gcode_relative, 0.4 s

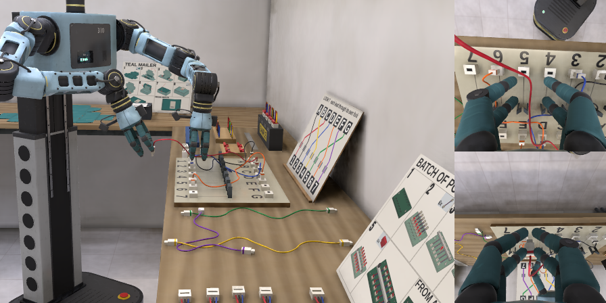R 424 -127 134, 39 24 -89, -53 85 0, 4, tips 18 -10 132, 19 10 131, -19 13 132, -19 -13 132. L 527 7 107, -7 -4 -100, -56 83 1, 40, tips 19 28 131, 19 -28 131, -19 -28 131, -19 28 131. Base. Camera 1343 -1389 509, -44 87 -24, 89 46 3

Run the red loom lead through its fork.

T1 G91 G1 X0.0 Y0.0 Z0.0 A0.0 B0.0 C0.0 S5.1
T2 G91 G1 X0.0 Y0.0 Z0.0 A0.0 B0.0 C0.0 S13.1
T2 M100 (thumb) 0.0 -17.1 -0.4
T2 M100 (index) 0.0 11.6 -0.8
T2 M100 (middle) 0.0 12.3 -0.9
T2 M100 (ring) 0.0 -11.2 -1.0
